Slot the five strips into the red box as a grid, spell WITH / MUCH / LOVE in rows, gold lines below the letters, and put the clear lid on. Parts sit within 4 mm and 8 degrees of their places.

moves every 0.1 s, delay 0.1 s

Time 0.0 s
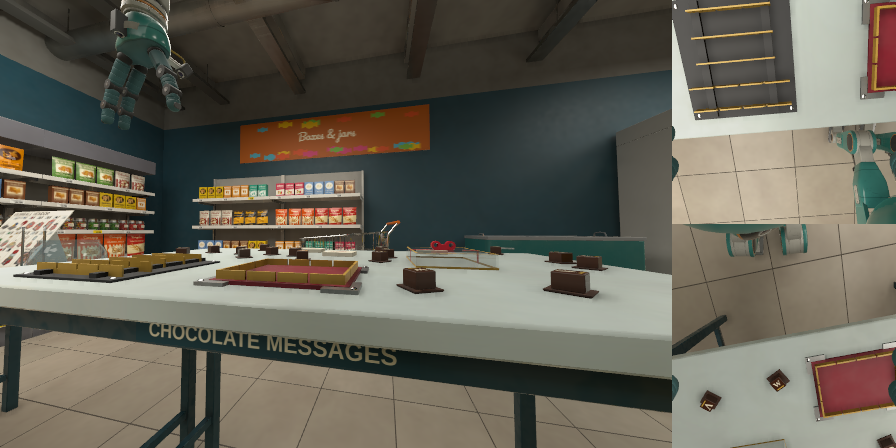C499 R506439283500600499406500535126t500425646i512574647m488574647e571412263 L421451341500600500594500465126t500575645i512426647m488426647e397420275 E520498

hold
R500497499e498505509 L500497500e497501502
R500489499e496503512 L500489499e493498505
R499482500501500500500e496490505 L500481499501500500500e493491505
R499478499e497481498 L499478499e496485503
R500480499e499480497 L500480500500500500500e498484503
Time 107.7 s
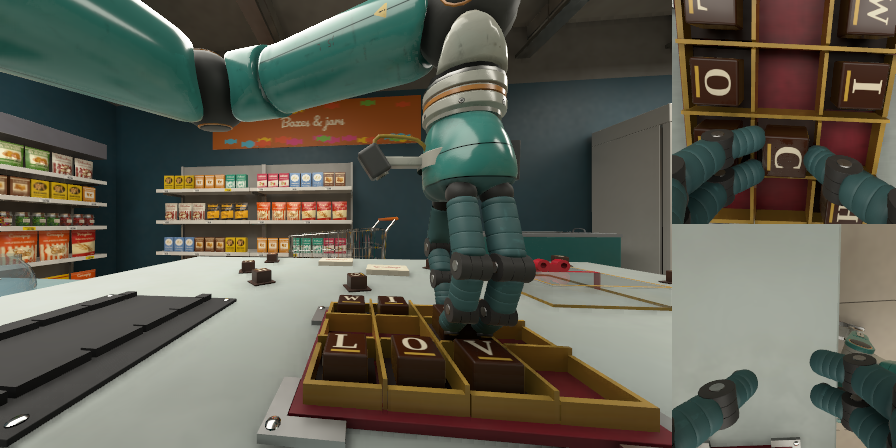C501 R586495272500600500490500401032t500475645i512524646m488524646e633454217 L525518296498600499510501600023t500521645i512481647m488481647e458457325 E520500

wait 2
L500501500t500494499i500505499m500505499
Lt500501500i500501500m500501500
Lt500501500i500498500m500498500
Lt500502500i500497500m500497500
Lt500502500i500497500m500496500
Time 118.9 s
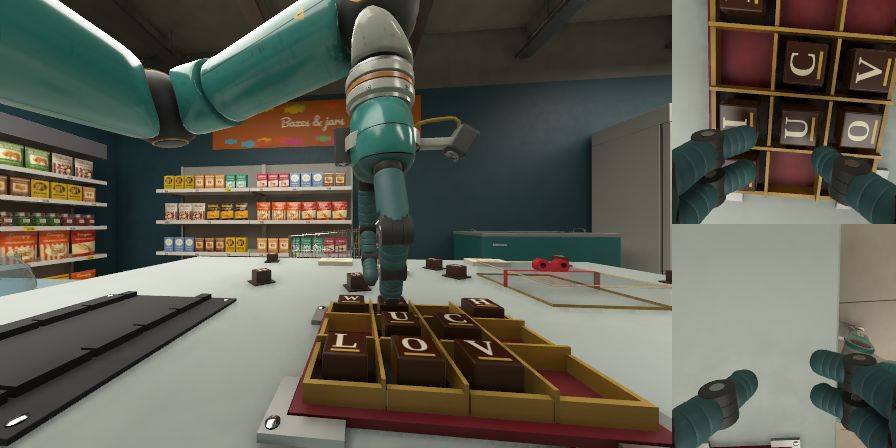C501 R586496272500600500490500401032t500475645i512524646m488524646e633454217 L510512301505600499494500400033t500526645i512475647m488475646e438462327 E520500

L467499538500484501500
L467499539500483501500
L467500539500483501500
L467500539500483501500
L467500539500483502500
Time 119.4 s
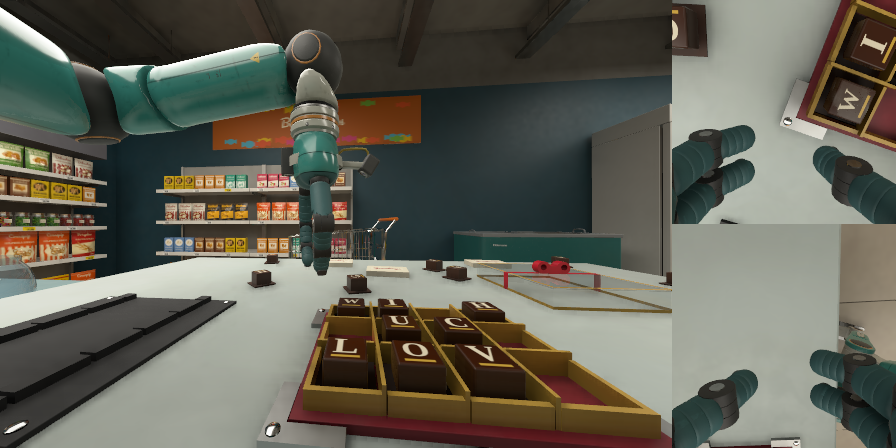C501 R586496272500600500490500401032t500475645i512524646m488524646e633454217 L493511322503600500523499403035t500527645i512474647m488474646e417462322 E520500

L467500539500483502500
L467500539500483501500
L467500538500483501500e483497490
L469501536500485501500e488495492
L472502533500489501500e492499495
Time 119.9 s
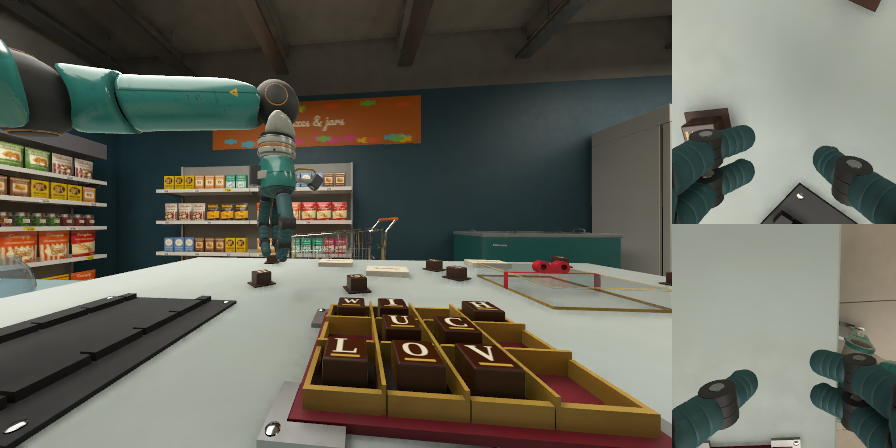C501 R586496272500600500490500401032t500475645i512524646m488524646e633454217 L474511343501600500553499415035t500527645i512474647m488474646e405462316 E520500

L479504525501493501500
L487507515
L494508507
L499506502500500500500
L501504500
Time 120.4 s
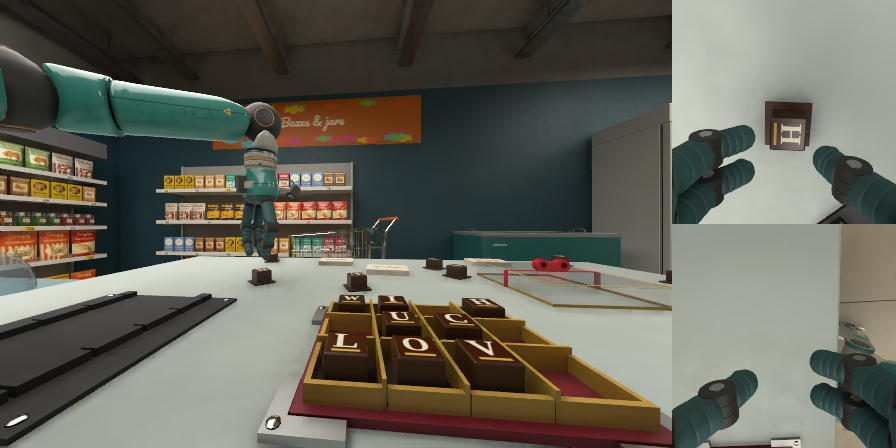C501 R586495272500600500490500401032t500475645i512524646m488524646e633454217 L464514355500600500563500422035t500527645i512474647m488474646e402462315 E520500

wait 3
L500500500
hold
hold
L501507499
L503513498500499500500m500499500
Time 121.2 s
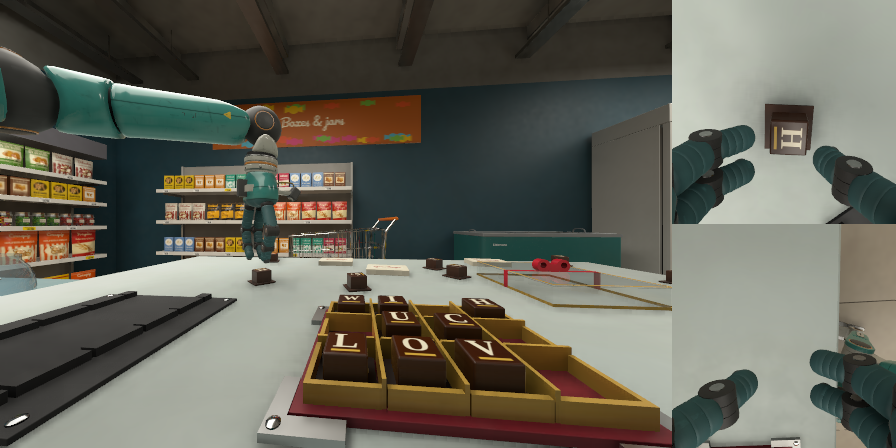C501 R586495272500600500490500401032t500475645i512524646m488524646e633454217 L465515355500600500563500422035t500527645i512474647m488474646e402462315 E520500

L502515499t500496499i500504499m500503499
L501512500t500497500i500503500m500503500
L500508500t500496500i500505500m500504500
Lt500497501m500503501
L500501500t500497501i500504501m500504501
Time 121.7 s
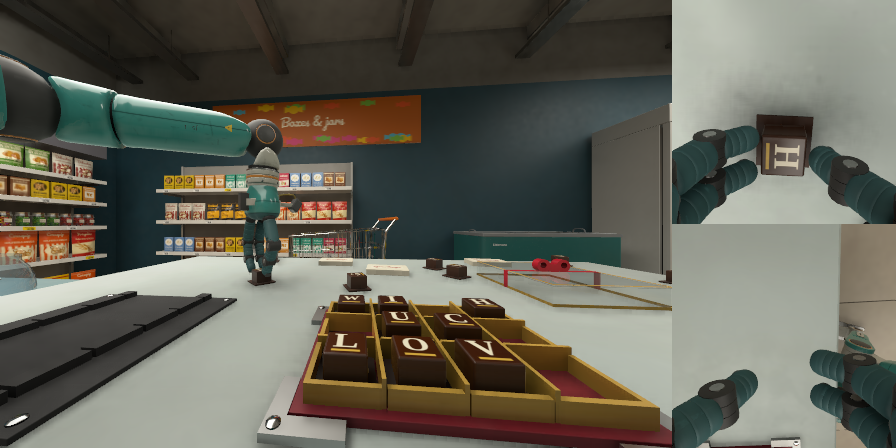C501 R586495272500600500490500401032t500475645i512524646m488524646e633454217 L465521354500600500563500423030t500524645i512477646m488477646e402464315 E520500

Lt500497500i500503500m500504500
Lt500492497i500507498m500506498
Lt500483493i500513495m500511496
L500498500t500483493i500514495m500512496
L500490500i500514495m500512496
L501482499500499500500
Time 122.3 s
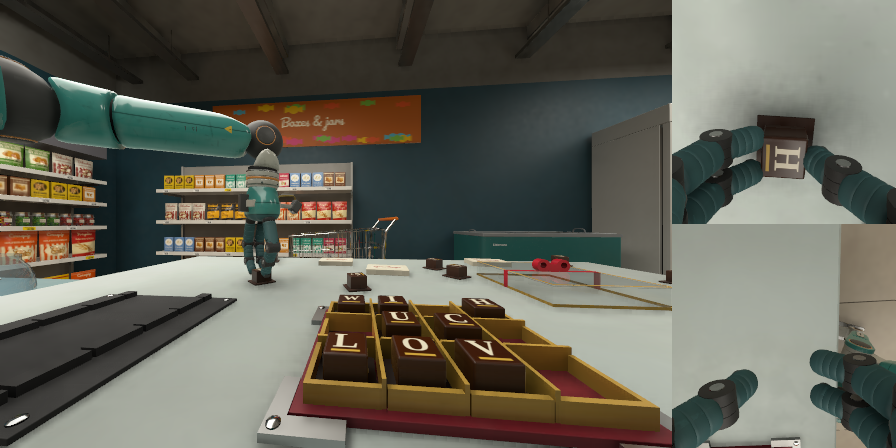C501 R586495272500600500490500401032t500475645i512524646m488524646e633454217 L465521354500600500563500423023t500520645i512480646m488480646e402464315 E520500

L505477495500497500500
L512477490500494500500
L523482482501484500500
L531489474501473501500
L536495470500465501500e522493510
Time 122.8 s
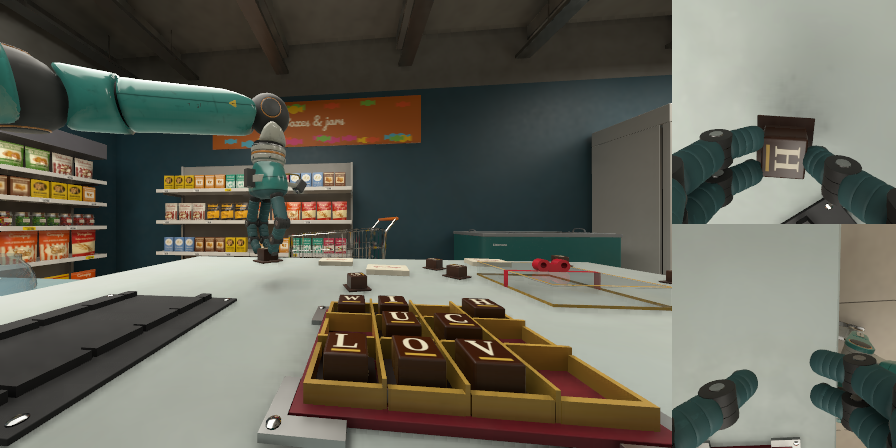C501 R586495272500600500490500401032t500475645i512524646m488524646e633454217 L471510350500600500573500431023t500520645i512480646m488480646e405461316 E520500

L538498468501460500500t500485495
L538500468501458500500
L538501468500458500500
L538500468500457500500i500513496
L538500468500457500500
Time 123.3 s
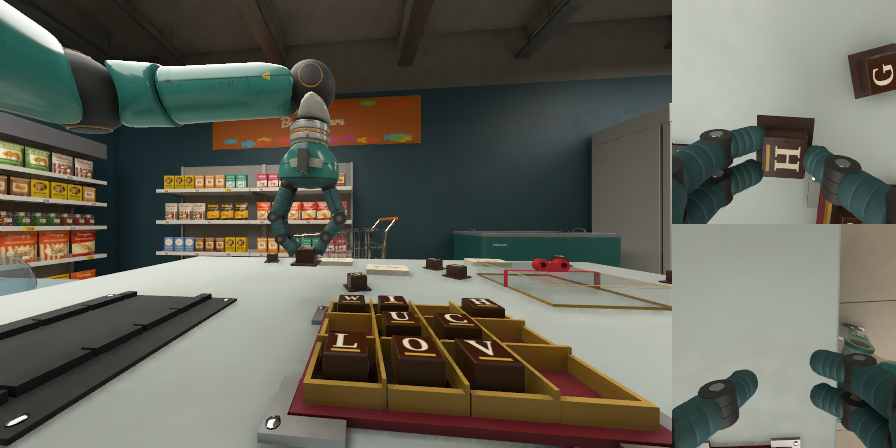C501 R586495272500600500490500401032t500475645i512524646m488524646e633454217 L491509333498600500600502497022t500520645i512480646m488480646e419459322 E520500

L538500468500457500500t500486495i500512496m500510497e537493507
L538500468500457500500t500487495e539490504
L538500468500458500500
L538501468500458500500i500511496m500509497
L539499469500457499500t500488495
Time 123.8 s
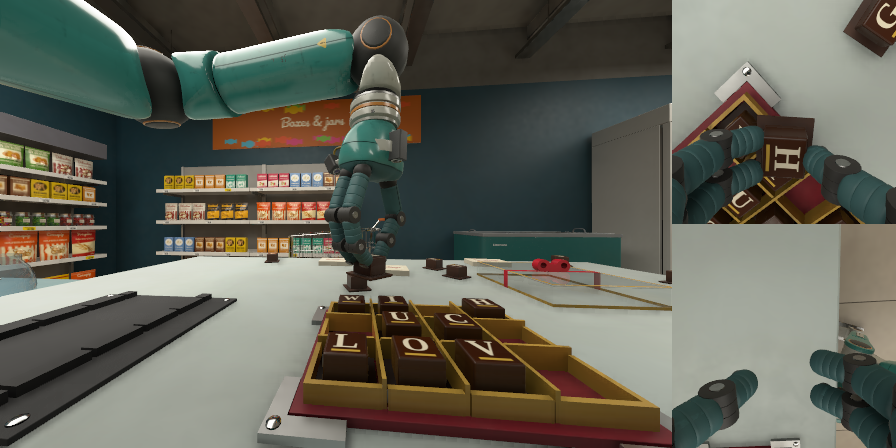C501 R586495272500600500490500401032t500475645i512524646m488524646e633454217 L512509315497600497571504570023t500520645i512480646m488480646e441455326 E520500

L537500468500459499500
L535501470500467499500
L531502474500477499500
L523503481500488499500t500486495i500513496m500511497
L513504489500496499500t500485495
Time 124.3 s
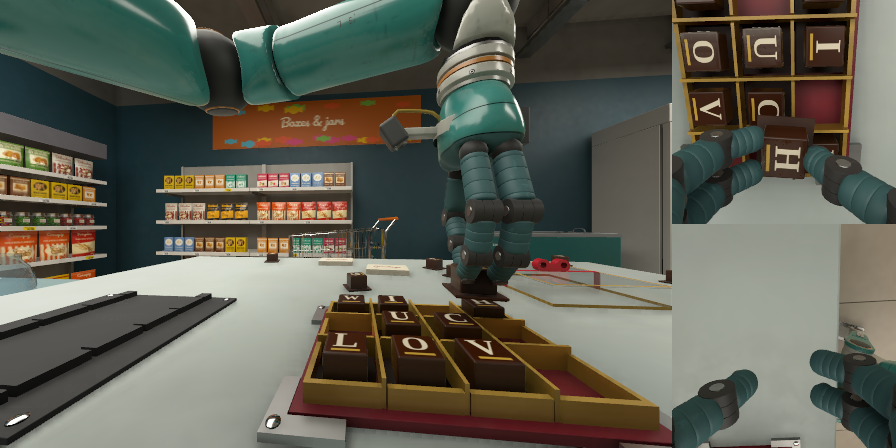C501 R586495272500600500490500401032t500475645i512524646m488524646e633454217 L532509298499600496513504599023t500520645i512481646m488480646e462452323 E520500

L506505495
L502505499
L500504500t500486495
Lt500487495i500512496m500510497
Li500511496m500509497
